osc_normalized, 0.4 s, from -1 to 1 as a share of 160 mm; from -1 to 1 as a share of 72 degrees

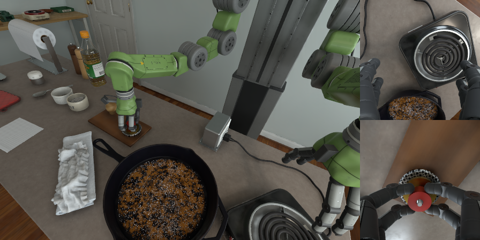R 539 -352 36, -1 0 -100, -86 -51 0, 13, tips 19 -15 130, 18 14 130, -18 14 130, -18 -15 131. L 569 214 190, 0 0 -100, 89 46 0, 126, tips 18 74 147, 18 -74 147, -18 -74 147, -18 74 147. Base. Camera 871 50 523, -66 -36 -67, -52 85 6

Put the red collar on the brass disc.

[-0.004, -0.002, -0.024, 0.000, 0.000, 0.000, 0.75, 0.001, -0.062, 0.030, 0.000, 0.091, 0.050, 0.000, 0.085, 0.047, 0.000, -0.103, 0.059, 0.000, 0.000, 0.000, 0.000, 0.000, 0.000, -1.00, 0.000, 0.000, 0.000, 0.000, 0.000, 0.000, 0.000, 0.000, 0.000, 0.000, 0.000, 0.000, 0.000, 0.000, 0.000]
